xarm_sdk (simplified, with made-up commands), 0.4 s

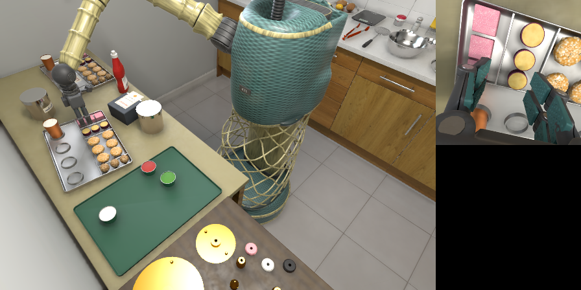R 705 -534 80, 1 0 -100, 24 97 0, 60. Base. Camera 978 536 938, -50 -44 -74, -68 74 2
arm.set_servo_cartesian([704.9, -533.7, 80.3, 179.8, 0.3, 166.3])
arm.set_gripper_position(458)
base.move(0.0, 0.0, 0.0)

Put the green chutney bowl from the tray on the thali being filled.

arm.set_servo_cartesian([690.9, -431.7, 82.4, 179.7, 0.1, 166.3])
arm.set_gripper_position(584)
base.move(-0.1, 0.0, 0.0)
